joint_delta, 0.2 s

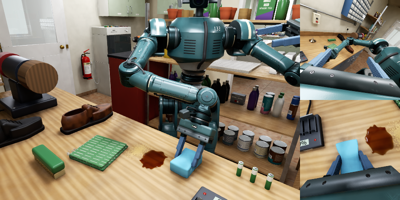R joints 67 25 -86 85 -139 92 107, 556 -168 929, 36 -37 -86, -71 -70 1, 52. L joints 57 31 -19 93 -57 89 -29, 442 100 1297, -21 -96 -20, -96 17 22, 110. Torso joints 485. Camera 1073 -333 1344, -92 8 -37, 9 100 1

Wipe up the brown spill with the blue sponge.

R491566500559499495499499 L501500499500500500500500
